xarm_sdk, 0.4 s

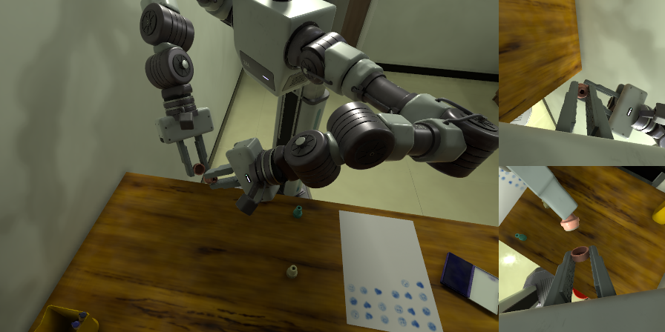R 479 259 209, 12 54 -83, 99 -3 13, 25. L 479 310 241, 52 -65 -55, 10 -59 80, 14. Camera 606 622 671, -39 -52 -76, -82 58 2
right.set_servo_cartesian([479.0, 259.4, 208.8, 170.9, -32.9, 93.5])
right.set_gripper_position(206)
left.set_servo_cartesian([478.7, 309.6, 240.7, 124.4, -13.9, 29.2])
left.set_gripper_position(117)

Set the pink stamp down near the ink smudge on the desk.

right.set_servo_cartesian([478.7, 268.0, 214.6, 170.8, -32.9, 93.5])
right.set_gripper_position(137)
left.set_servo_cartesian([481.5, 292.9, 245.7, 120.0, -13.3, 28.7])
left.set_gripper_position(4)
